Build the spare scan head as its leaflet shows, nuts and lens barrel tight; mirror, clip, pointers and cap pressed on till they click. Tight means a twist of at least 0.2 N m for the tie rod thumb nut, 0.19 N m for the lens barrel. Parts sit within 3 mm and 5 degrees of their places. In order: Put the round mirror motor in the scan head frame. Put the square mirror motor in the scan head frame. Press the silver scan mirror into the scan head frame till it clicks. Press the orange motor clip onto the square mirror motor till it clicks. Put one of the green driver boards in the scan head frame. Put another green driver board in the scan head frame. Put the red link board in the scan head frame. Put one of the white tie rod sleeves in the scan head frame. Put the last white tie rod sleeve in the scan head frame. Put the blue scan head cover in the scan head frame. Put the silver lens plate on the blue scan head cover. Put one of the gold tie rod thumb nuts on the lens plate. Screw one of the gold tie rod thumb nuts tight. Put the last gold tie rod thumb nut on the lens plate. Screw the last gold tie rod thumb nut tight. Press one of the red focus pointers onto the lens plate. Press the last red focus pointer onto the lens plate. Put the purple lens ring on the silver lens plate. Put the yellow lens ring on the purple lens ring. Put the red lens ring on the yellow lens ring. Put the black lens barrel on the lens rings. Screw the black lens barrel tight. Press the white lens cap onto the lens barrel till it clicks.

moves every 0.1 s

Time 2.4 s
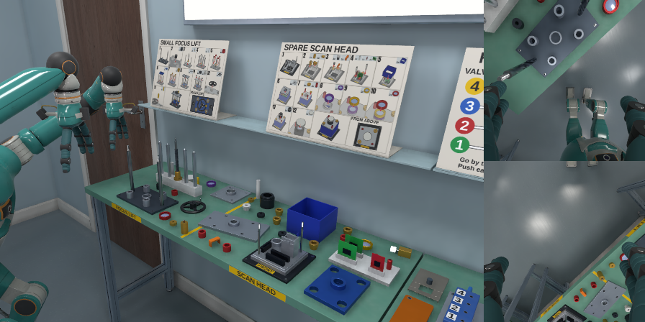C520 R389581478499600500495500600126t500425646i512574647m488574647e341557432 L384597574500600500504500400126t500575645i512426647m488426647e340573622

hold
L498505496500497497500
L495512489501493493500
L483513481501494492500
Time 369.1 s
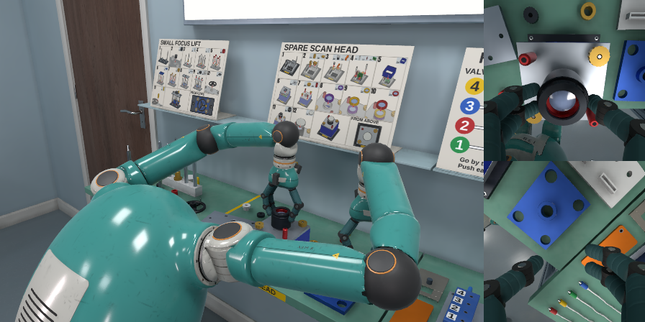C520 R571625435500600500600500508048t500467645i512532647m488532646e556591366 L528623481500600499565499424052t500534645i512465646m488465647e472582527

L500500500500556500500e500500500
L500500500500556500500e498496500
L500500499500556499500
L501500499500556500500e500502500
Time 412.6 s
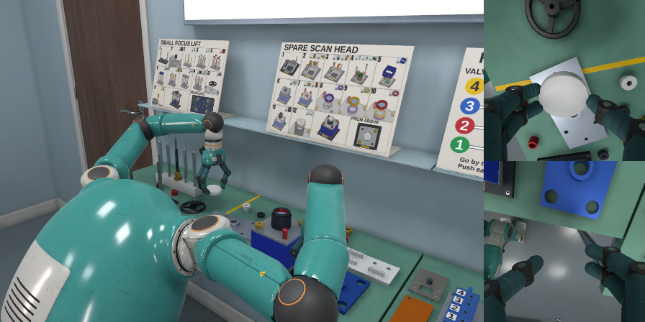C520 R543633423500600500590500457048t500467645i512532647m488532646e521596356 L476631544500600500583500557050t500534645i512466646m488468646e408587576

B500481500
B500487500
B500493500
hold
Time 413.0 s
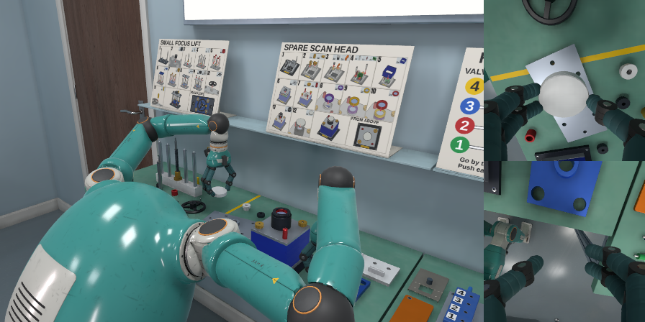C520 R546633420500600500590500457048t500467645i512532647m488532646e526596351 L479631540500600500583500556050t500534645i512466646m488468646e413587572

hold
hold
hold
hold
L507492492500498500500
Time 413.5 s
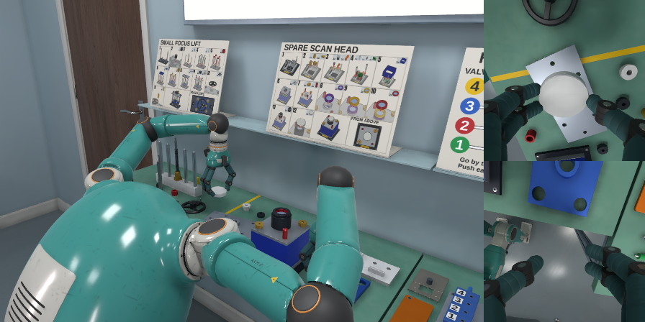C520 R546633420500600500590500457048t500467645i512532647m488532646e526596352 L479631541501600500583500556050t500534645i512466646m488468646e413587572

L514484483500496500500
L523480473500493500500
L529479466499491499500
L534482460499490499500
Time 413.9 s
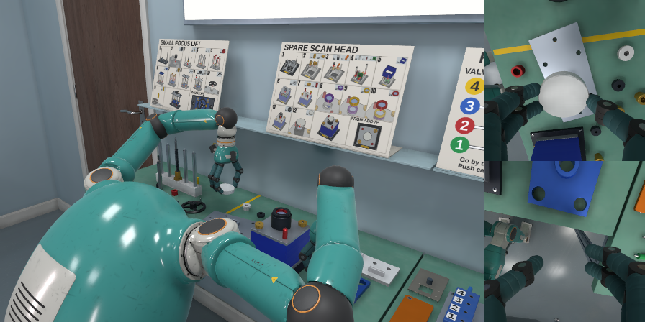C520 R546632420500600500590500457048t500467645i512532647m488532646e526596352 L488623530501600499577500564050t500534645i512466646m488468646e425582566

L536486457499489499500
L537488456499489499500
L537489456499489498500e538484466
L536489457500489498500
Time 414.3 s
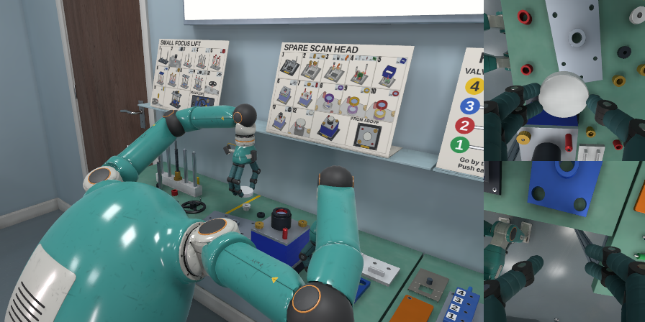C520 R546633420500600500590500457048t500467645i512532647m488532646e526596352 L504618511502600497565500576050t500534645i512466646m488468646e443575553

L536488457500488498500
L537488457499488498500
L536489457499489498500
L532490461499491498500
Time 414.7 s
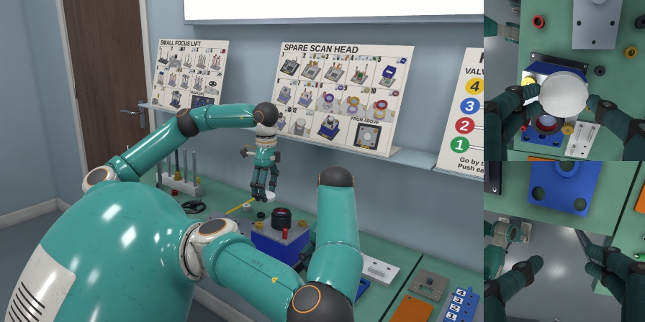C520 R546632420500600500590500457048t500467645i512532647m488532646e526596352 L517613494504600497553500585050t500534645i512466646m488468646e457571534

L528492467500492498500
L519502478500494499500
L510512488500497499500
L504511496
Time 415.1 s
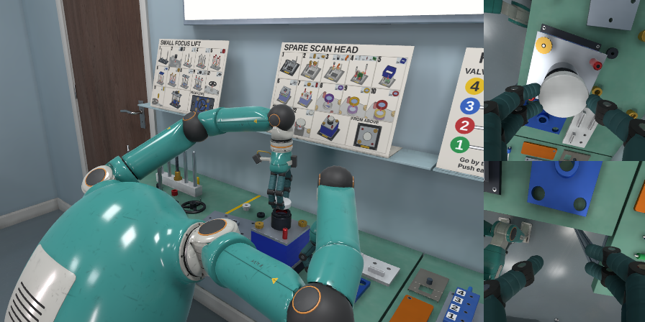C520 R546633420500600500590500457048t500467645i512532647m488532646e526596352 L528613482506600497544500590050t500534645i512466646m488468646e464571522

hold
hold
hold
hold
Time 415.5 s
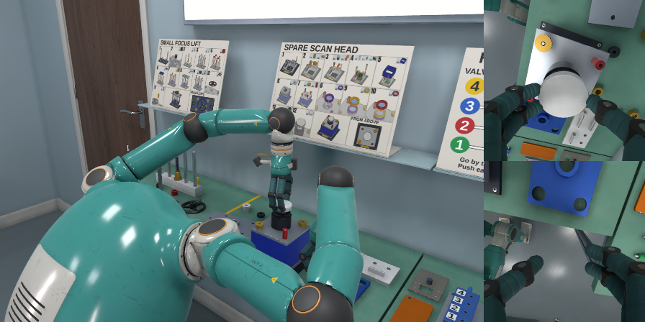C520 R546632420500600500590500457048t500467645i512532647m488532646e526596352 L528614481506600497544500590050t500534645i512466646m488468646e464572522

L500502500499500498500
L499504499499500497500
L499505500
L500505500499500498500
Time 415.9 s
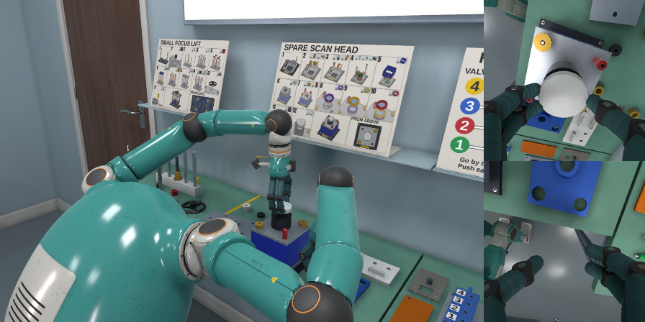C520 R546632420500600500590500457048t500467645i512532647m488532646e526596352 L528616481509600496544499590050t500534645i512466646m488468646e463572525

L500505500
L500505500500500499500
L500505500
L500505500
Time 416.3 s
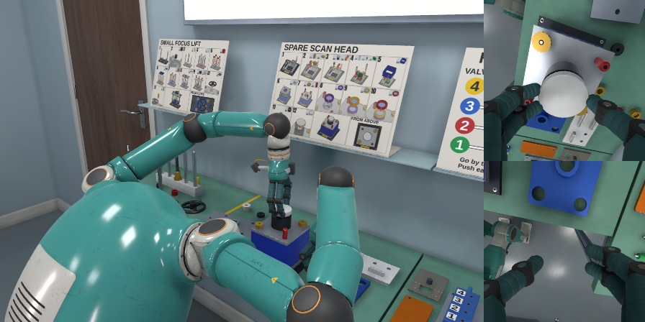C520 R546632420500600500590500457048t500467645i512532647m488532646e526596352 L528618481511599496544499590050t500534645i512466646m488468646e463573526

L500505500
L500505500
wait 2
Lt500484496i500514498m500512498
L500503500t500476493i500520496m500518496
L500504500t500475492i500521495m500519495
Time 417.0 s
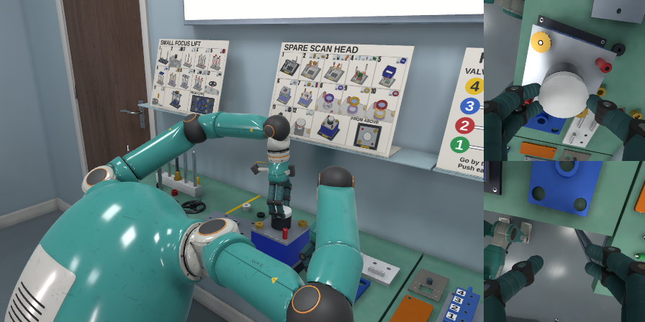C520 R546632420500600500590500457048t500467645i512532647m488532646e526596352 L528619481511599496544499590049t500534645i512466646m488468646e463573527

L500505500t500474492i500521495m500520495
L500506500
L500507500
L500507500
L500508500
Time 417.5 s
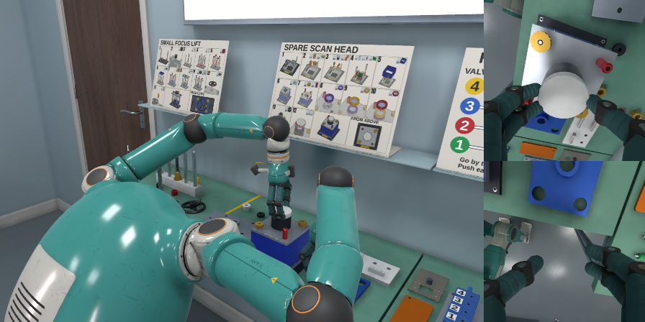C520 R546632420500600500590500457048t500467645i512532647m488532646e526596352 L528619481511599496544499590049t500533645i512466646m488468646e463574527

L500508500
L500506500
L500504500
L500502500
hold
L500502500
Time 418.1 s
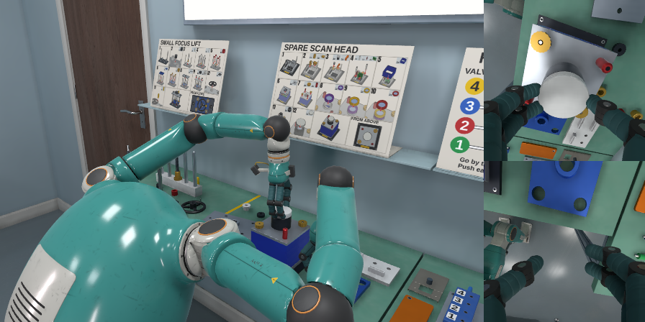C520 R546633420500600500590500457048t500467645i512532647m488532646e526596352 L528619481511599496544499590049t500533645i512467646m488469646e463574527

hold
hold
L500500500500500500500
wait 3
Lt500484496i500513498m500512498
L500502500t500497500i500502500m500502500
Lt500501500i500499500m500499500
L499502501t500502500i500498500m500498500
Lt500503500i500497500m500497500
Lt500506500i500494500m500493500
